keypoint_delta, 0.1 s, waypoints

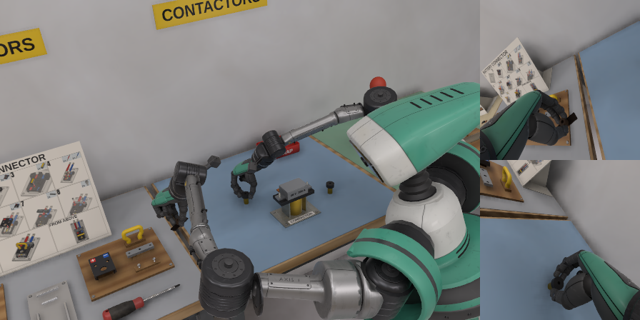R -61 858 1230, -1 100 0, -87 -1 50, 21, tips 15 28 125, 24 63 126, 6 64 126, -10 40 66, -22 39 59. L -240 773 1007, 0 100 0, 77 0 -64, 8, tips 15 -35 125, 24 -58 125, 6 -56 125, -10 -43 56, -22 -42 51. Base. Camera 896, -5 51 86, 100 9 0

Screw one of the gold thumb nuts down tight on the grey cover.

R500501500487499507513499493t500508498i500498500m500497498r500500498l501501498 L500500500495501506507501496t502489496i499506498m500504498r500500500l500500500 B500500500
